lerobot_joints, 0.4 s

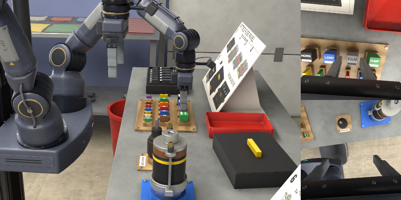R joints -8 -8 -6 88 -21 99 -1, 326 -330 290, 0 0 -100, 0 -100 0, 110. L joints -22 44 6 82 -24 65 41, 502 23 56, 0 0 -100, 5 -100 0, 44. Torso joints 451. Base. Camera 477 -1353 596, -6 93 -36, 100 7 2
{"right_j1.pos": -7.8, "right_j2.pos": -7.6, "right_j3.pos": -5.8, "right_j4.pos": 88.5, "right_j5.pos": -21.1, "right_j6.pos": 99.1, "right_j7.pos": -1.3, "right_grip.pos": 100, "left_j1.pos": -21.8, "left_j2.pos": 44.4, "left_j3.pos": 5.9, "left_j4.pos": 81.8, "left_j5.pos": -24.2, "left_j6.pos": 65.4, "left_j7.pos": 41.5, "left_grip.pos": 40, "t1.pos": 451.4, "forward.pos": 0.0, "left.pos": 0.0, "turn_left.pos": 0.0}

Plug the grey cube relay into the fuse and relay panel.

{"right_j1.pos": -7.9, "right_j2.pos": -7.6, "right_j3.pos": -5.7, "right_j4.pos": 88.6, "right_j5.pos": -21.1, "right_j6.pos": 99.2, "right_j7.pos": -1.1, "right_grip.pos": 100, "left_j1.pos": -21.7, "left_j2.pos": 44.3, "left_j3.pos": 5.8, "left_j4.pos": 82.4, "left_j5.pos": -24.3, "left_j6.pos": 64.8, "left_j7.pos": 41.6, "left_grip.pos": 40, "t1.pos": 451.4, "forward.pos": 0.1, "left.pos": 0.2, "turn_left.pos": 0.0}
